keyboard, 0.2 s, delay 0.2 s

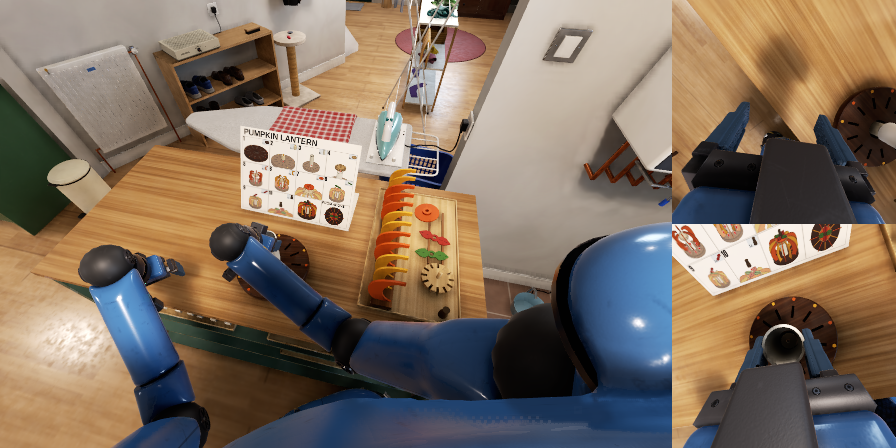R -191 650 429, 9 83 55, 94 11 -32, 51. L -449 652 315, -18 93 33, 87 0 49, 94. Base. Camera 1681, 0 80 60, 100 0 0

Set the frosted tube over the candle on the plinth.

R> f10 w1 x10
